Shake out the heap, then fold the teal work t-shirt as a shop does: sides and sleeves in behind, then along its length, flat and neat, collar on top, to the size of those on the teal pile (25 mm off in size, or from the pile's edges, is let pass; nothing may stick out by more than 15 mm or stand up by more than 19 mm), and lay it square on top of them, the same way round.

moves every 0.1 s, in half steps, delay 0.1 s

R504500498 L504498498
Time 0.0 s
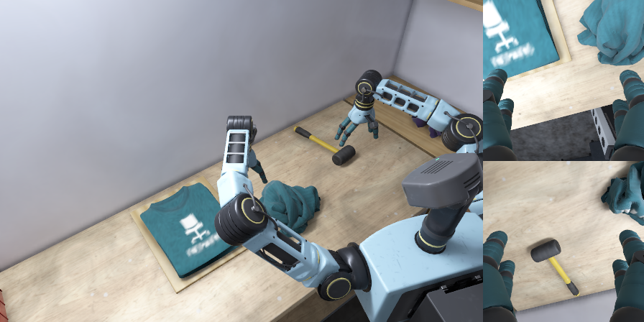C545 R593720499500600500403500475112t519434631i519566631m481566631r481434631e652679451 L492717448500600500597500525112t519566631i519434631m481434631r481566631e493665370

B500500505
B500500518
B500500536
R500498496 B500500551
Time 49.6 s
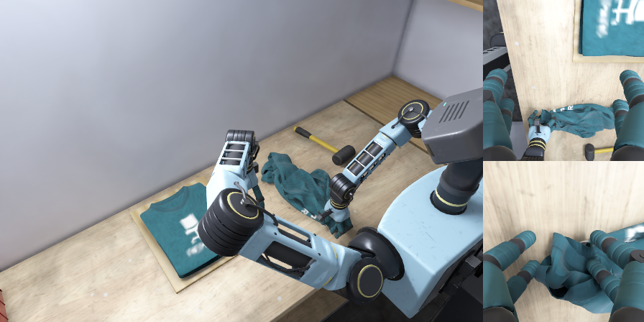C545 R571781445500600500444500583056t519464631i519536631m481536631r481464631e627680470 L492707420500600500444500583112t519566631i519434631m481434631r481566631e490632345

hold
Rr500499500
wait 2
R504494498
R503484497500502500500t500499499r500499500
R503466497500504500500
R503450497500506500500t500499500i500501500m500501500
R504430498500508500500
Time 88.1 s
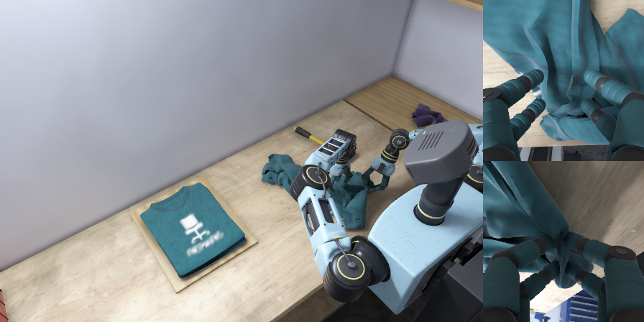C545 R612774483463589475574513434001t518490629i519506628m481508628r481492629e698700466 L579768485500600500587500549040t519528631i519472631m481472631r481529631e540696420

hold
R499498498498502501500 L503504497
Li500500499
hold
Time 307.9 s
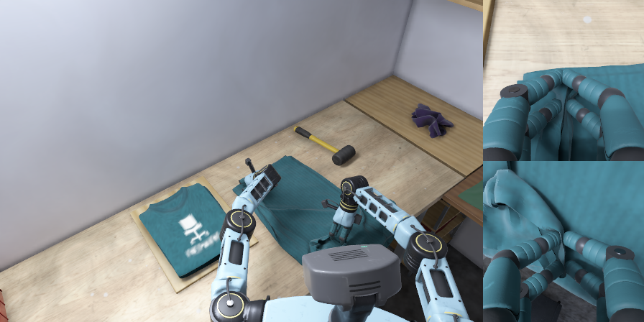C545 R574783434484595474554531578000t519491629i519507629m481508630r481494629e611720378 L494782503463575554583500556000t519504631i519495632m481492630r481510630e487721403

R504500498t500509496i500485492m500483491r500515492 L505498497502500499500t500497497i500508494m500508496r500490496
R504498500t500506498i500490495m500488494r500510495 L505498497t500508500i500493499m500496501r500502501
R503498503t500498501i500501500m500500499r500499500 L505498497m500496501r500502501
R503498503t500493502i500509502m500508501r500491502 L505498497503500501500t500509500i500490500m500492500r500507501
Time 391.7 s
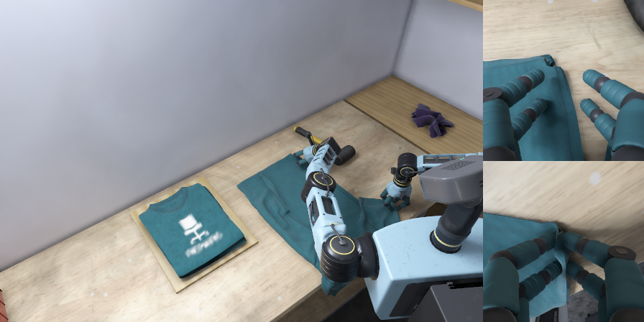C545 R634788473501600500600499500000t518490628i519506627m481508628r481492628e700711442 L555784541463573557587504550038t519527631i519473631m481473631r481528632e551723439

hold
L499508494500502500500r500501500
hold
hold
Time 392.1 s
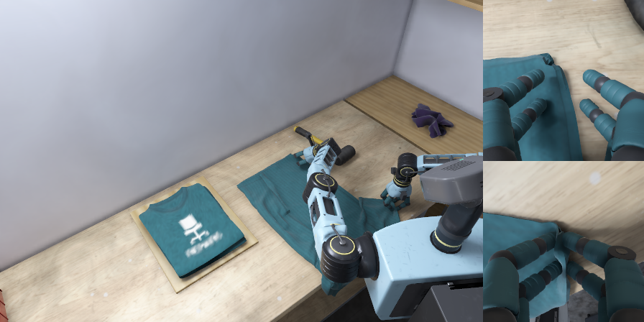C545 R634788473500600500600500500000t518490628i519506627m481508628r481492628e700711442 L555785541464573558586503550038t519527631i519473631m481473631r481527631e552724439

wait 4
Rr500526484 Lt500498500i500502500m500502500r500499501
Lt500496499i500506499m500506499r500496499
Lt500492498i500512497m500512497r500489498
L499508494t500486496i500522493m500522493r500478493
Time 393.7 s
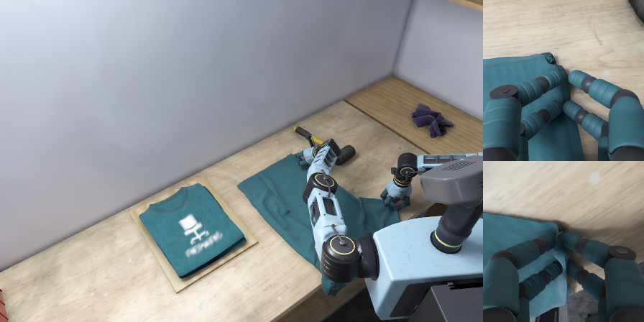C545 R634788473500600500600500500000t518490628i519506627m481508628r481492628e700711442 L555785541463573558587505550007t519514630i519491629m481491628r481508627e552724439

Lt500484493i500523487m500522488r500479489
Lt500486493i500520488m500522487r500478488
Lt500484492i500522485m500525484r500476485
Lt500502503i500496504m500498503r500503504
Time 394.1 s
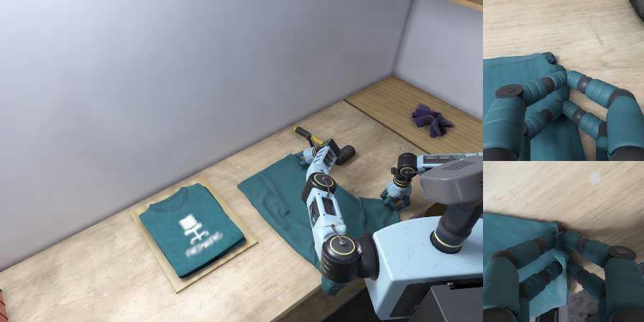C545 R634788473500600500600500500000t518490628i519506627m481508628r481492628e700711442 L554786541463573558587505550000t519508628i519498627m481494628r481505627e551724439

hold
Lt500501503i500497504m500499503r500502504
L497506497t500497501i500501502m500502502r500499502
Lt500495500i500503501m500503501r500498501
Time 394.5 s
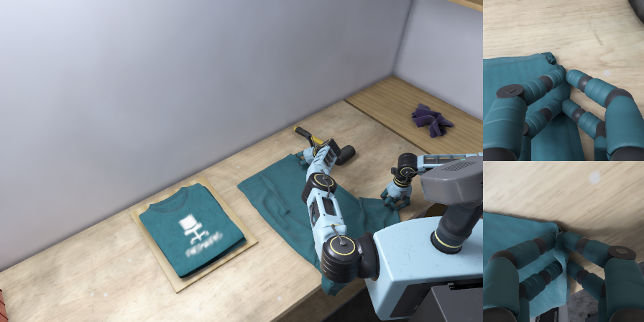C545 R634788473500600500600500500000t518490628i519506627m481508628r481492628e700711442 L555785540463573558587505550000t519510631i519494631m481492630r481505630e551724439

Lt500494500i500505500m500504500r500497501
Lt500494500i500505500m500506500r500496501
Lt500493499
Lm500507499r500495500
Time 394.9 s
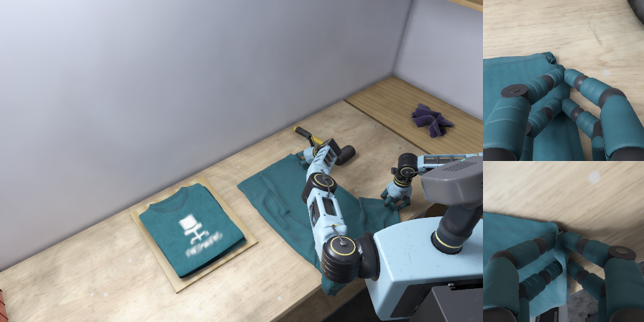C545 R634788473500600500600500500000t518490628i519506627m481508628r481492628e700711442 L555785540463573558587505549000t519507633i519494633m481493632r481505632e551723439

Lt500490495i500515493m500513494r500489494
Lt500482490i500528484m500526485r500476486
Lt500474484i500538472m500536474r500466475
Lt500474483i500539470m500537472r500464473
Li500539470
L497510497498500501500m500536473r500465473
hold
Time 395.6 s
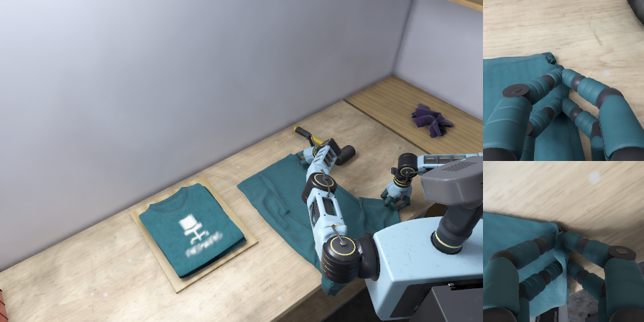C545 R634788473500600500600500500000t518490628i519506627m481509628r481492628e700711442 L555785540463573558587505550000t519504631i519495633m481494632r481504632e551723439

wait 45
L495508498
L495506498
L495502498i500538471r500465474
L494496496t500482489i500530479m500528481r500473482
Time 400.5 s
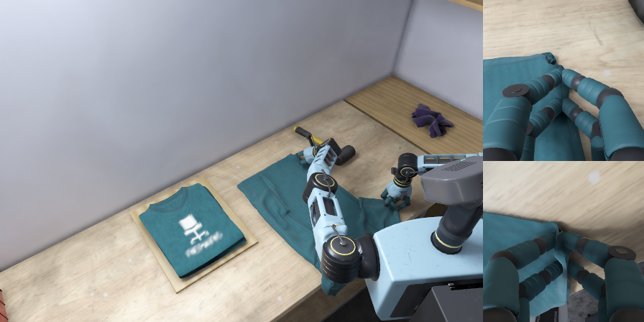C545 R634788473500600500600500500000t518490628i519506627m481509629r481492628e700711442 L555785540463573557587505549000t519504631i519495633m481494632r481504631e552724439

L494488496t500494496i500513492m500512493r500490494
L496482495t500506499i500497497m500497498r500505499
Rt500518491 L497478495t500504499i500497498m500497499
L497480495t500507500i500493499m500493500r500508500
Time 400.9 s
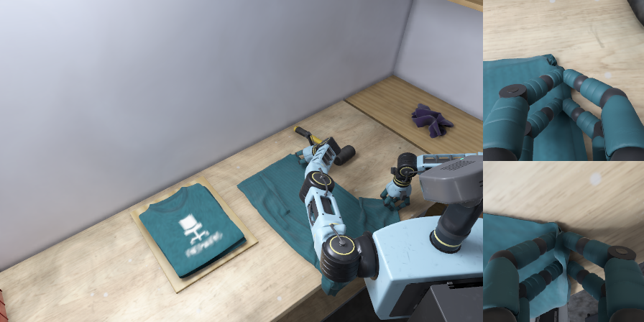C545 R634788473501600500600499500000t518490628i519506627m481509629r481493628e700711442 L554783540463573557587506550000t519507631i519493631m481492631r481506631e549722439

L497484495
L497490495t500507500i500493500m500493500r500507500
L497492495t500505500i500494500m500495500r500506500
L497492495t500506500i500494500m500494500r500506500
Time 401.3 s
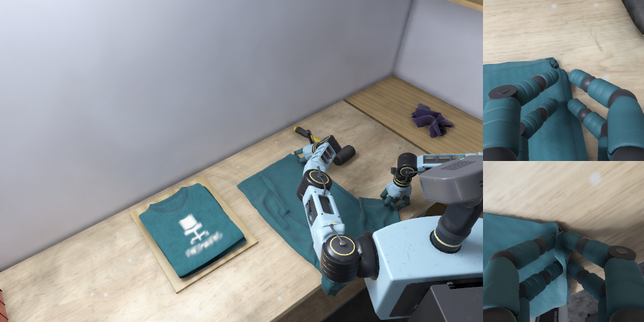C545 R634788473501600500600499500000t518490628i519506627m481509629r481493628e700711442 L553781540463573557587506550011t519514631i519486631m481486631r481514631e547720439

L497492495t500505500i500494500m500495500r500506500
L497492495t500505500i500494500m500494500r500506500
L497494495t500505500i500494500m500495500r500506500
L499494494t500505500i500495500m500495500r500505500
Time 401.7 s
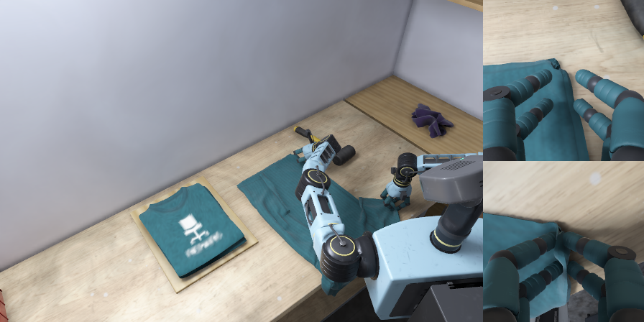C545 R634788473501600500600499500000t518490628i519506627m481509629r481493628e700711442 L553780540463573557587506549024t519520631i519480631m481480631r481520631e546720439

Lt500505500i500495500m500495500r500505500
L499496494t500504500i500496500m500495500r500504500
hold
hold
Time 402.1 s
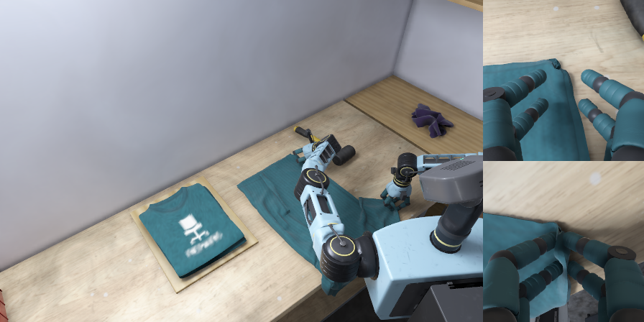C545 R634788473501600500600499500000t518490628i519506627m481509629r481493628e700711442 L553779539463573557587506549035t519526631i519474631m481474632r481526631e545719439

Lt500502500i500498500r500502500
hold
Lr500501500
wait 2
L498498496
R496502495 L495498494 B501499500
R492502493 L491498491 B502497500
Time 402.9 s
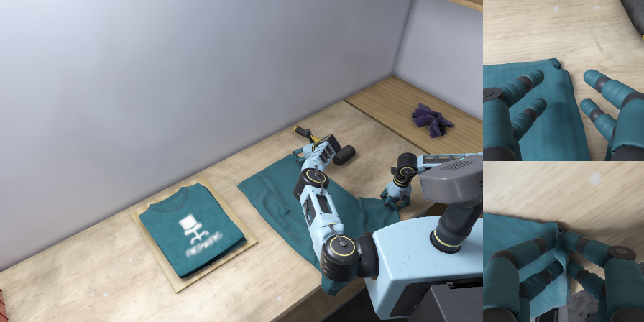C545 R634788473501600500600499500000t518490628i519506627m481509629r481493628e700711442 L553779539463573557587506549040t519528631i519472631m481473632r481528631e545719439

R489502490 L488500488 B503494500
R485502487 L484500485 B504492500
R480502485 L479498483 B506490500
R476502482 L476498480 B507489500
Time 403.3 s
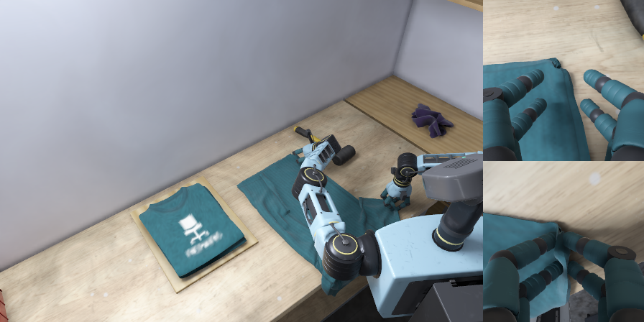C545 R634788473501600500600499500000t518490628i519506627m481509629r481493628e701711443 L553779539463573557587505549040t519528631i519472631m481473632r481528631e543718440

R473502479 L473498479 B507488500
R470502478 L469498477 B507487500
R469502475 L469498475 B508486500
R469502475 L468500473 B508486500
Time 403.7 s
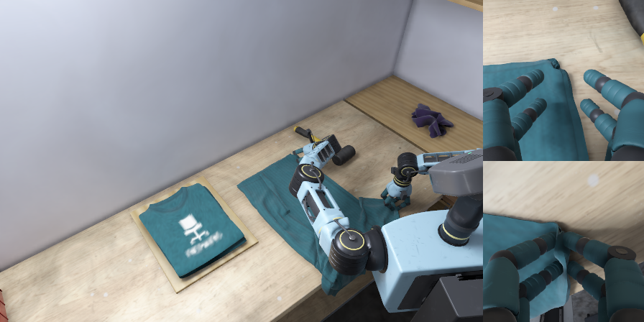C545 R635788473501600500600499500000t518490628i519506627m481509629r481493628e703711448 L553779539463573557587505549040t519528631i519472631m481473632r481528631e541716442

R469502477 L469500475 B508486500
R470502478 L469498477 B508487500
R470502478 L470498478 B507488500
R474502481 L474500481 B506490500
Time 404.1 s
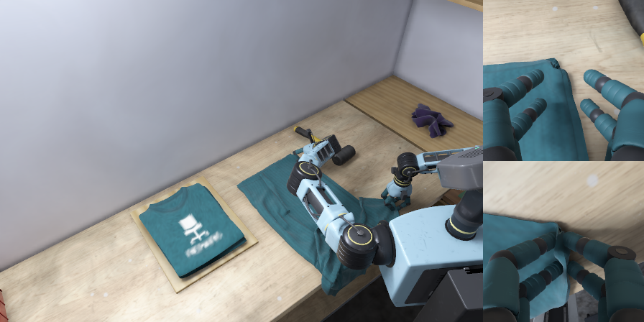C545 R635788473501600500600499500000t518490628i519506627m481509629r481493628e705711453 L554779540463573557587505549040t519528631i519472631m481473632r481528631e540715443

R477502484 L476500482 B505491500
R483502486 L482498484 B504493500
R486502489 L486498489 B503495500
L491498491
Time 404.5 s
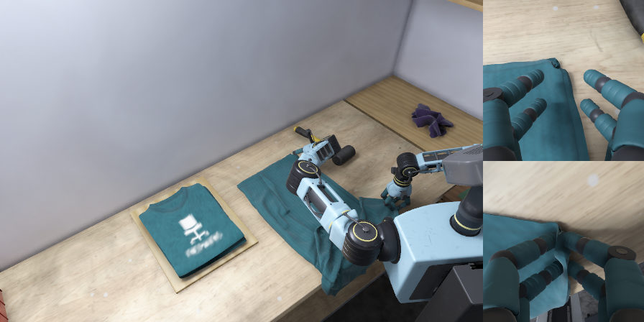C545 R635788473501600500600499500000t518490628i519506627m481509629r481493628e705712456 L554779539463573557587506549040t519528631i519472631m481473632r481528631e539714444

hold
hold
R498502496
hold
